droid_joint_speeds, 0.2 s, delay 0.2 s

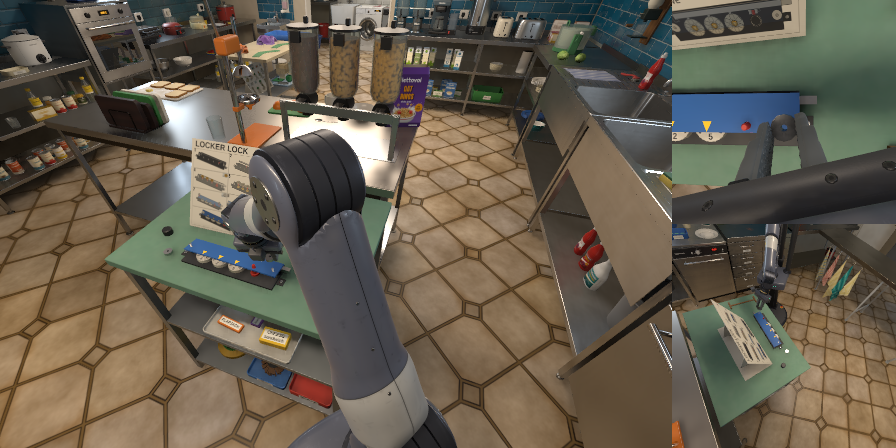R joints -13 37 88 -20 42 -125, 572 61 103, 30 -17 -94, -49 -87 0, 25. Torso joints 521. Base. Camera 17 118 693, 67 -31 -67, -42 -91 0

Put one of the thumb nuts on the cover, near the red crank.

[0.00, 0.12, 0.04, -0.08, -0.15, 0.10, 1.00, 0.000, 0.000, 0.000, 0.00]
